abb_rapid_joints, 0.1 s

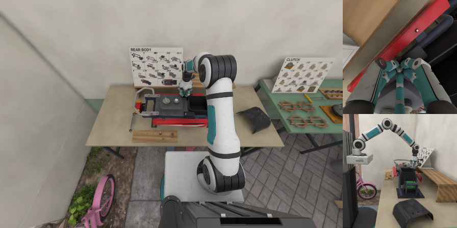R joints -7 45 83 0 53 -165, 677 77 193, -1 0 -100, -99 14 1, 20, tips 0 -18 146, 17 -6 146, 10 15 146, -10 14 147, -17 -6 147. Torso joints 713. Base. Head 0 57. Camera 13 187 906, 54 0 -84, 0 -100 0
MoveAbsJ [-7.1,45.0,82.6,-0.1,52.7,-164.9], vmax, fine, tool0;
g_MoveTo 19.7;
Set_thumb [0.0,-18.2,146.3];
Set_index [16.9,-5.7,146.3];
Set_middle [10.4,14.5,146.2];
Set_ring [-10.3,14.1,146.5];
Set_little [-17.1,-5.6,146.7];
Set_torso [713.2];
Set_base [0.0,0.0,0.0];
Set_head [0.1,57.0];

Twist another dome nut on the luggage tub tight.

MoveAbsJ [-7.2,44.8,83.1,-0.3,52.1,-164.8], vmax, fine, tool0;
g_MoveTo 19.9;
Set_thumb [0.0,-18.0,146.3];
Set_index [17.1,-5.9,146.4];
Set_middle [10.6,14.6,146.2];
Set_ring [-10.5,14.4,146.7];
Set_little [-17.1,-5.7,146.8];
Set_base [-0.2,-0.2,0.0];
